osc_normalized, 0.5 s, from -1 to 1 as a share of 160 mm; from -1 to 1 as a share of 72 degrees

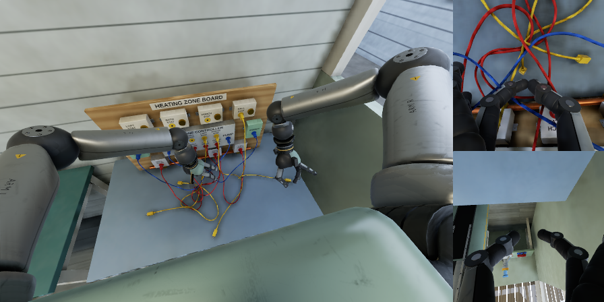R 328 -347 186, -57 -14 -81, 13 -99 8, 25, tips 0 -22 145, 23 102 129, 0 21 146, -23 103 129. L 511 32 95, 15 -7 -99, 27 96 -3, 0, tips 0 7 144, 23 -90 138, 0 -7 146, -23 -91 138. Base. Camera 128 -19 775, 58 -14 -80, -24 -97 0

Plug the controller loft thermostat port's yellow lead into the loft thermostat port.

[0.000, 0.000, 0.000, 0.000, 0.000, 0.000, 0.60, 0.000, 0.000, 0.000, 0.000, 0.000, 0.000, 0.000, 0.000, 0.000, 0.000, 0.000, 0.000, 0.063, -0.076, -0.183, 0.000, 0.000, 0.000, 1.00, 0.000, 0.054, 0.001, 0.000, -0.057, -0.032, 0.000, -0.035, -0.006, 0.000, -0.054, -0.039, 0.000, 0.000, 0.000]
